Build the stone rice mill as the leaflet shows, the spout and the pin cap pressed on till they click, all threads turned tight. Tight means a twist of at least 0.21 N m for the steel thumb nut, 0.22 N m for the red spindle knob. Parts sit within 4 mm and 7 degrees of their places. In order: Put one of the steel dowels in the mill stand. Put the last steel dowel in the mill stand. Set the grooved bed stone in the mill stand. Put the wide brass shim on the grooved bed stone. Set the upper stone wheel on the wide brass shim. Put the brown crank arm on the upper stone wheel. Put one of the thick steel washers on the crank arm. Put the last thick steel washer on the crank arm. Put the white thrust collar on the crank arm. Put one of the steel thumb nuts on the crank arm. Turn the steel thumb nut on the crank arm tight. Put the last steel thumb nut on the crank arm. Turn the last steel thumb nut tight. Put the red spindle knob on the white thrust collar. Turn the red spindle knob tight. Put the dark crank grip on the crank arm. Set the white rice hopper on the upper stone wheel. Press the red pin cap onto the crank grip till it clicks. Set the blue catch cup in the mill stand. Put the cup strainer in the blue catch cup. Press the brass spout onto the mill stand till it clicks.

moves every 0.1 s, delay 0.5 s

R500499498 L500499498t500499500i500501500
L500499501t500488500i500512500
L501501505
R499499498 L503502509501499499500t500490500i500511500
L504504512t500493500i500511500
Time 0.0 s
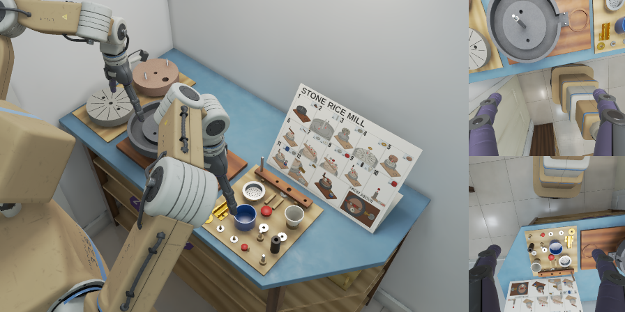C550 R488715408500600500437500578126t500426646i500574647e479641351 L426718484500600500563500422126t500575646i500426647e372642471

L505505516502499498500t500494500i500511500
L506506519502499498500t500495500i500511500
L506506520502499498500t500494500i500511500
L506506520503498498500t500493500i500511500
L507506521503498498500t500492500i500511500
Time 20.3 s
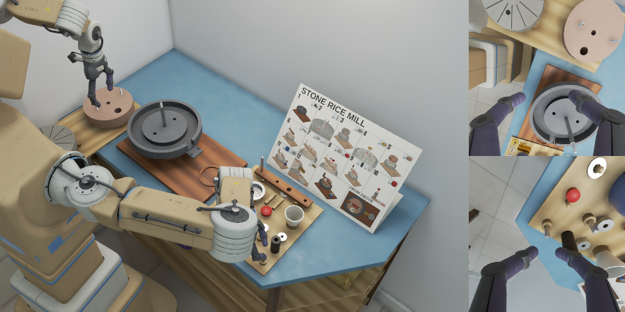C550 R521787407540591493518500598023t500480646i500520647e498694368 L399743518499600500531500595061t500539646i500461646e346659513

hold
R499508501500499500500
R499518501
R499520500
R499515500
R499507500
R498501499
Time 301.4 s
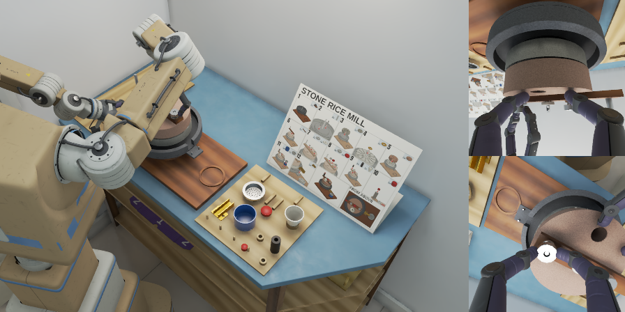C550 R453752509504600502411502546022t500481646i500519645e469663460 L426757510570558542448500586050t500533646i500467647e328687491

R499499499502554501500t500505498i500493498
R498498499502544500500t500499500i500501500
R499499498501506500500t500497500i500503500e498500501
R499499498499468499500t500497500i500503500
R499498498498449499500
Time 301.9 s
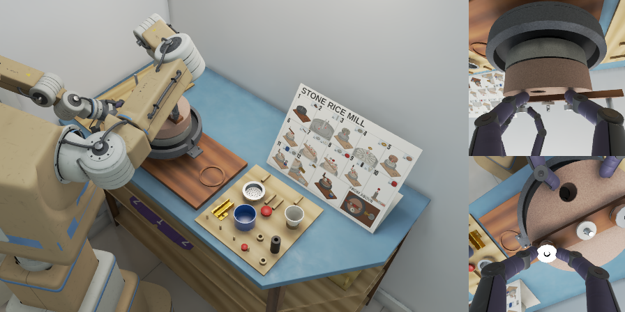C550 R454752509504600502500498600022t500480646i500519646e469664460 L426757510570558542448500586050t500533646i500467647e328687491

R498498499498445499500t500498500 Lt500501499
R499498499498446499500t500498500i500501500e493490501
R499499499498445499500i500502500
R499498499498446499500e495497502
R498498499498446499500
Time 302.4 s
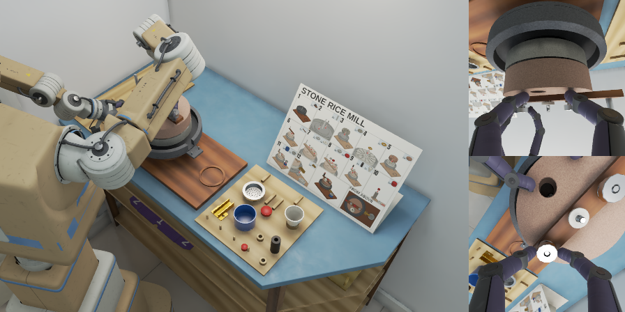C550 R453752509504600502475499597030t500476646i500523646e468662460 L426757510570558542448500586050t500533646i500467647e328687491

R499499498498446498500e497501502
R499498498498445498500e498504502 Lt500500501i500499501
R499498498497445499500
R499499499498446499500e497502502
R499498499498447499500e498504502
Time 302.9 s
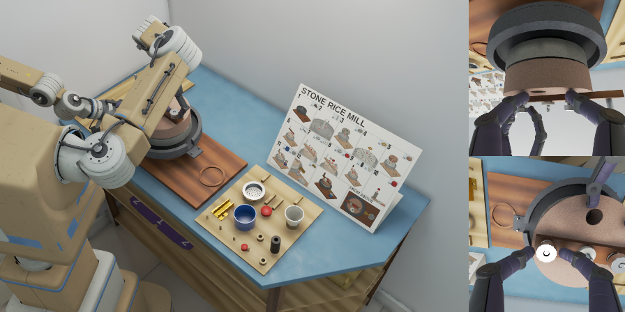C550 R453752509504600502405503532034t500475646i500525646e467659460 L426757510570558542448500586051t500534645i500467646e328687491

R499499498498446499500
R499499499498445499500e497502502
R499498499498446498500e498504502
R499498498498446498500 Lt500499500i500499500
R499498499498446499500e497499501
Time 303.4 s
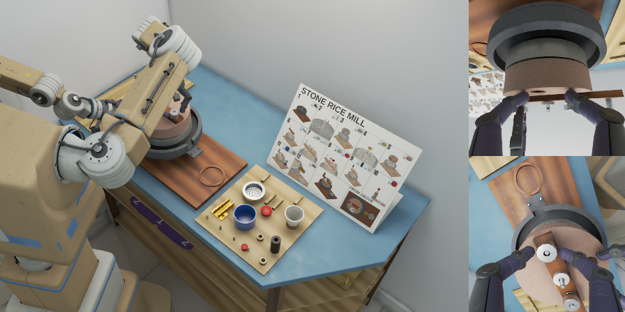C550 R453752509504600502421504439034t500475646i500525646e467659460 L426757510570558542448500586050t500534646i500467647e328687491

R499498499498446499500e497502502
R499499498498445499500e498503502
R499499498498444499500e498503502
R499499499498445499500e497502502
R499499499498445499500
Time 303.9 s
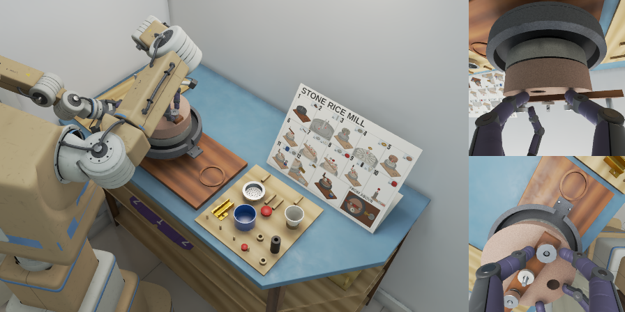C550 R453752509504600502507502400034t500475646i500525646e467658460 L426757510570558542448500586050t500534646i500467647e328687491

R499498499498445499500e497501502
R499498498498445499500e499505502
R499499498498445499500t500504500i500494500
R499499499498445499500i500491500
R499498499498451499500t500504500i500496500
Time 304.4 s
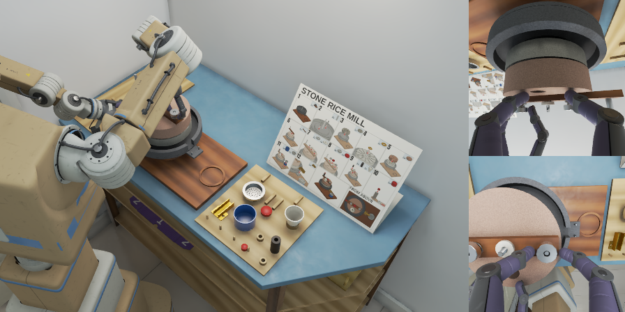C550 R454752509504600502582498443034t500475646i500525646e467658460 L426757510570558542448500586050t500533646i500467647e328687491

R499498499499470499500t500500501i500501500
Rt500509497i500487495
R498498499500498500500t500518493i500474489 Li500500499
Rt500523489i500467484
Rt500516494i500477491
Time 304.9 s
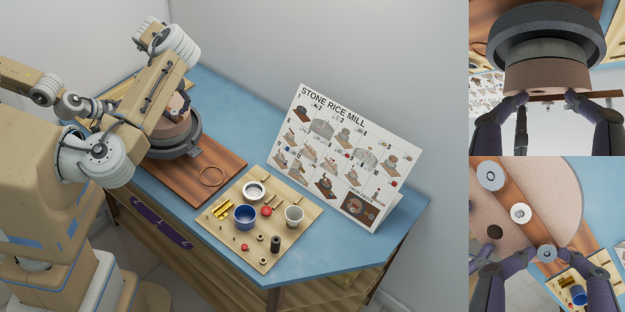C550 R454752509504600502593496536027t500477646i500521647e466657460 L426757510570558542448500586050t500533646i500467647e328687491

Rt500509497i500487495
Li500500501
Rt500509497
Ri500486495
hold
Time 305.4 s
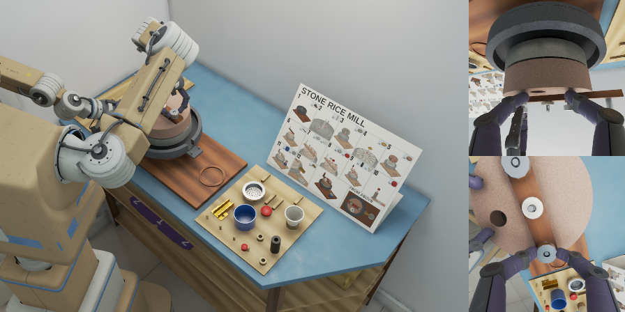C550 R453752509504600502589496545023t500480645i500519646e465656460 L426757510570558542448500586050t500534646i500467646e328687491

hold
R498497499501522500500
R498497499502544500500
R499498499503554501500
R499498499503555501500t500511496i500482494
R498498499502554501500t500514495i500479492
R498497499502554501500t500516494i500476490
R498497499502554501500t500518492i500473487 Lt500500499
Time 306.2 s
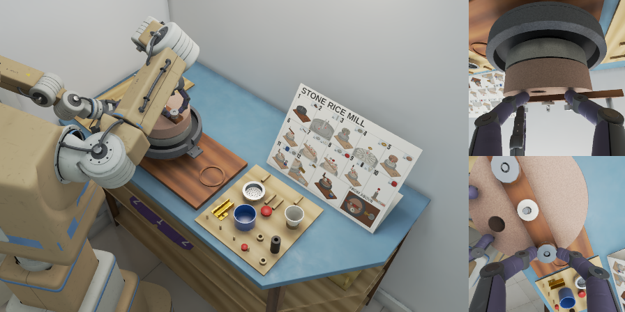C550 R453752509504600502600496506024t500480646i500520646e466658460 L426757510570558542448500586050t500534646i500467646e328687491

R498498498502555501500t500520491i500469485e500505501
R498497498503554501500t500521490i500468484e498499501
R498497499503555501500 Lt500500501
R499497499502554501500e498501501
R499497499502555501500e496500502
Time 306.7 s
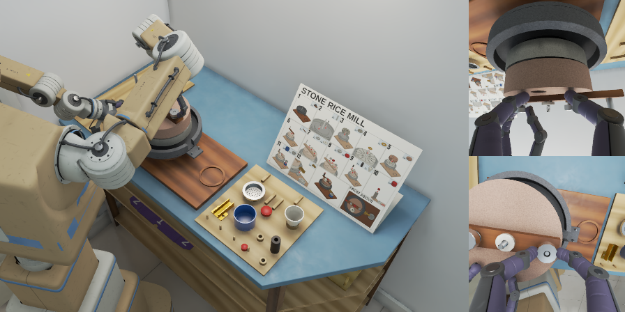C550 R453752509504600502561499420022t500480645i500519646e468663460 L426757510570558542448500586049t500533646i500467647e327687491

R498497499503554501500e498500501
R499497499503555501500t500519492i500472487e498500501
R499497499502554501500t500521491i500469485e498501501
R499497499502554501500e496500502 Lt500501500i500499501
R499497499503555500500e497498501
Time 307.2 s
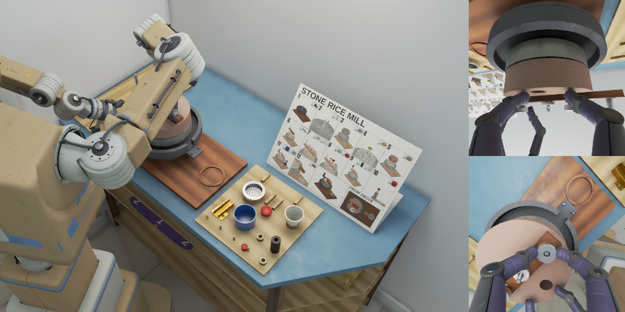C550 R453752509504600501477502403022t500480645i500519646e468663460 L426757510570558542448500586049t500533646i500467647e327687491

R499497498503554500500
R498497498502554501500e497502502
R499498498502555501500e496500502 Li500499500
R499497499502555501500e496500502
R499497499502555501500e497502502 Li500498500
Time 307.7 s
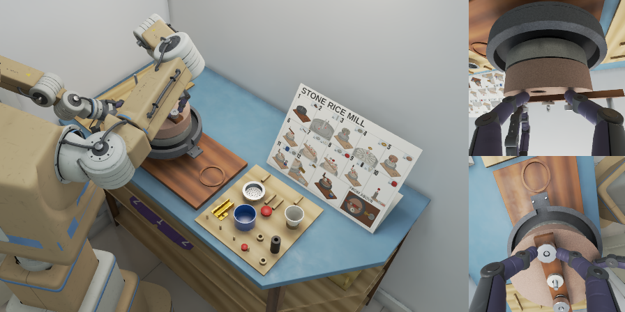C550 R453752509504600502406504467022t500480645i500519645e468663460 L426757510570558542448500586049t500533646i500467647e327687491

R499497498502553501500e497502502 Lt500499500
R498497498502554500500e497499501
R498497498502554500500
R498497498502554501500t500516493i500476489e496500502 Li500499500
R499497499503554501500t500506498i500491497
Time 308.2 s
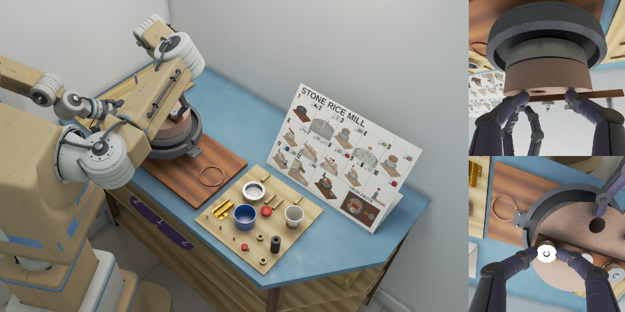C550 R453752509504600502427501568022t500480646i500519646e469663460 L426757510570558542448500586050t500534646i500467647e328687491

R499497499503548501500t500499500i500501500
R499497498501512500500t500497500i500503500
R498498498499471499500t500497500i500504500e494494502
R498498499498450499500i500502500
R499498499497445499500t500498500i500502500
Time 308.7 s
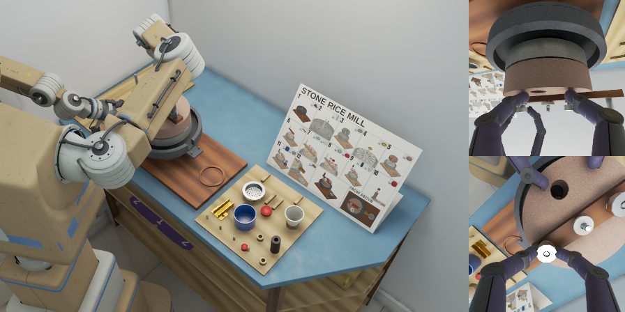C550 R453752509504600502505498600023t500479646i500519646e469664460 L426757510570558542448500586050t500533646i500467646e327687491

R500498499498446499500i500502500
R499499498498445499500t500499500 Lt500501499
R499499498498445499500
R498499498498446499500e495498502
R498498499498445498500i500501500e496501502
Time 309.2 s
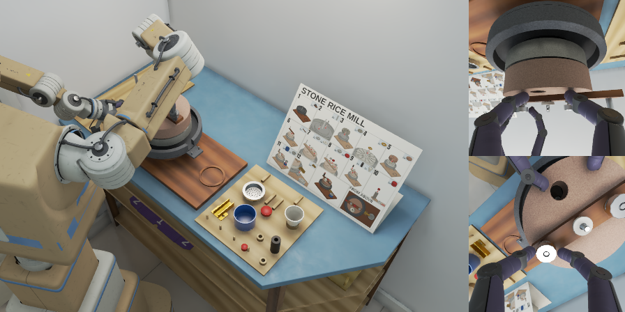C550 R453751509504600502466500594031t500475646i500523646e468661460 L426757510570558542448500586050t500533646i500467646e328687491

R499498499498445498500t500499500 Lt500500501
R499498499498445499500e497501502
R499498498497445499500e498503502
R499499498497445499500e498504502
R499499499498445499500
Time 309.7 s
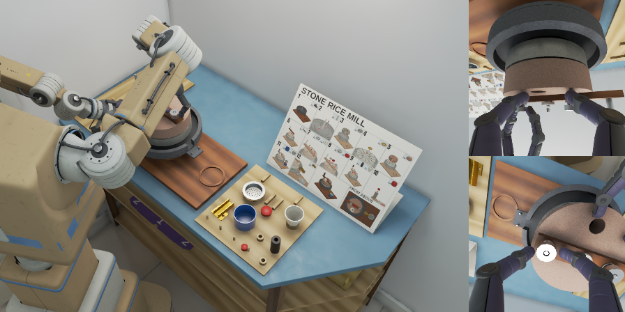C550 R453752509504600502403503524033t500475646i500525646e467659460 L426757510570558542448500586050t500534645i500467646e328687491

R499499499498446499500e497500501
R499498499498446498500e499504501
R499498498498446498500
R499498498498445499500e498500501 Li500500501
R498498499498446499500e498503502
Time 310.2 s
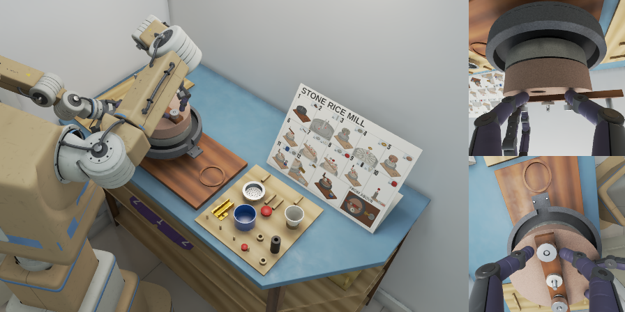C550 R453752509504600502435504424035t500474646i500525646e467658460 L426757510570558542448500586050t500534646i500467646e328687491

R499499499498445499500
R499499499498445499500e497502502
R499498498498446499500e498503502
R499499498498446499500
R499499499498445499500e497502502 Li500499500
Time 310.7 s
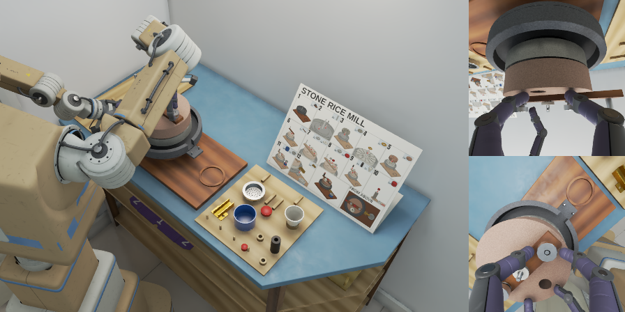C550 R453751509504600502517501401035t500474646i500525646e467659460 L426757510570558542448500586050t500534646i500467647e328687491

R499498499498446499500e498504502
R499498499498446499500t500505500i500495500e498503502
R499498499498445499500t500502500i500497500
R499499498498449499500t500509497i500486496
R499499498499467499500t500504500i500496500 Lt500499500
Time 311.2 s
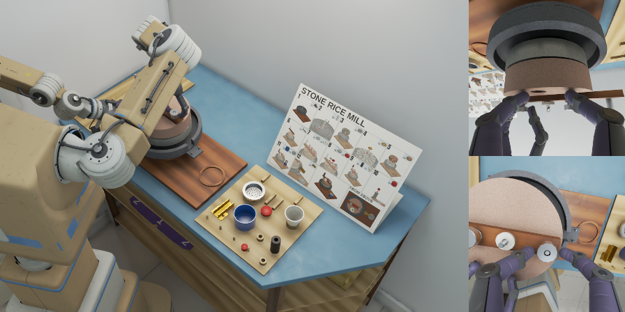C550 R453751509504600502592497461035t500474646i500525646e467658460 L426757510570558542448500586050t500534646i500467647e328687491

Rt500501500i500498500
R498498499t500509497i500486495
Rt500518493i500473488
Rt500521490i500468484
Rt500520491i500469485
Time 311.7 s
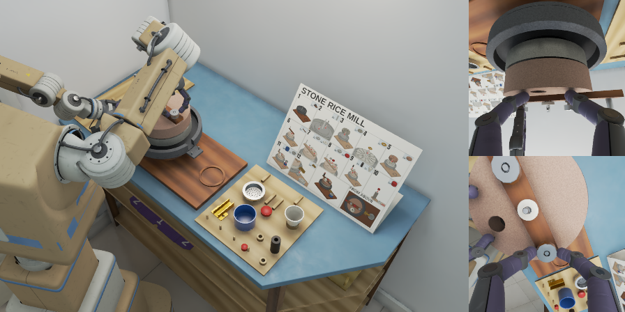C550 R453752509504600502588496546026t500478646i500521646e466656460 L426757510570558542448500586050t500534646i500467647e328687491

R499498499500510500500t500521491i500468484
R499498499501527500500
R499498499502540500500 Li500500499
R499498499502545501500
R499498498502545501500
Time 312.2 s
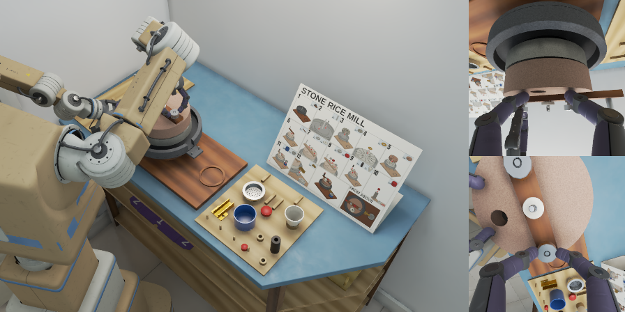C550 R453752509504600502589496545022t500481645i500519645e466656460 L426757510570558542448500586050t500534646i500467647e328687491

R499498498502546501500
R498498498502544500500
R498498499502544500500 Li500500501
R498498499502545501500e498505502
R499498499502545501500 Lt500500499
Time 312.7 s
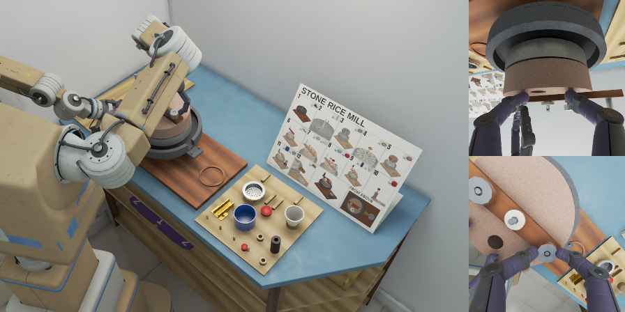C550 R453752509504600502596497474022t500480645i500519645e467660460 L426757510570558542448500586050t500533646i500467646e328687491

R498498499502545501500e497503502
R498498499502545501500e498501501
R498498499502545501500
R498498499502545501500e496500502 Lt500500501
R498498499502545501500
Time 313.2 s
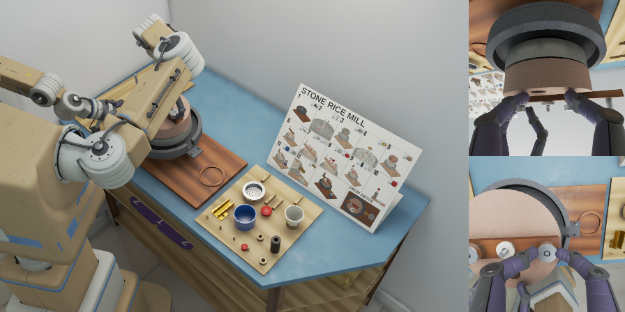C550 R453752509504600502555499416022t500480645i500519645e468663460 L426757510570558542448500586050t500534646i500467646e328687491

R498498499502545500500e499499500
R499499499502546500500
R498498499502545500500e497499501 Li500499501
R498498499503545501500
R499498499503545501500e498499501 Li500498501
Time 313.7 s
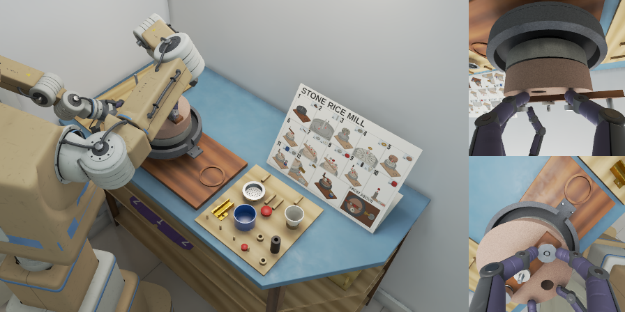C550 R453752509504600501469503405022t500480645i500519645e468663460 L426757510570558542448500586049t500533646i500468646e327687491

R499499499502546501500
R498498499502545500500i500470486e496500502
R499498499502544500500
R499498499502544501500e497498501 Li500498500
R499498499502545501500
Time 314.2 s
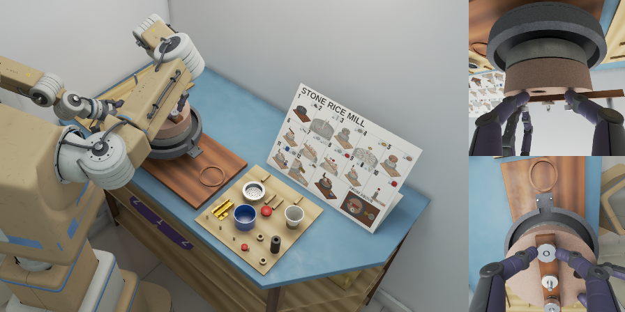C550 R453752509504600502413504451022t500480645i500518645e469663460 L426757510570558542448500586049t500533646i500468647e327687491

R499498498502545501500e496499502
R499499498502546501500 Lt500501500
R499498498502545500500e497502502
R499498499502544500500
R498499499502544501500e496500502
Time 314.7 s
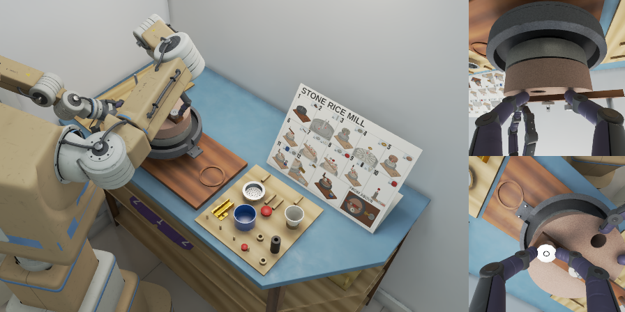C550 R453752509504600502404503529022t500480645i500518645e469663460 L426757510570558542448500586050t500533646i500467647e327687491

R499499498502545501500
R499498498502545501500e496500502
R499498499502545501500t500512496i500484494
R498498498502546501500t500499500i500499500
R499499498501523501500t500498500i500502500
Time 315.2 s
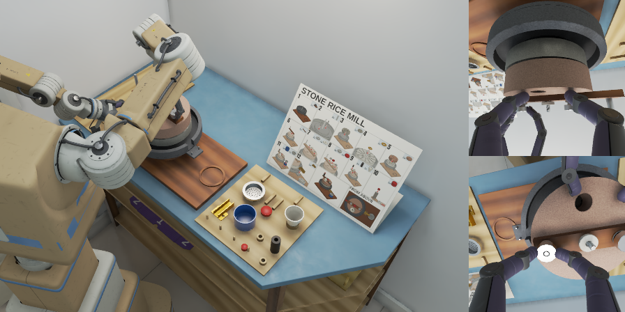C550 R453752509504600502464499593022t500480645i500518645e469663460 L426757510570558542448500586050t500533646i500467647e328687491

R499499499499485500500t500497500i500502500e495496502
R499499499498457499500
R498498499498447499500
R498499498498444499500t500499500i500502500
R499498498498445499500
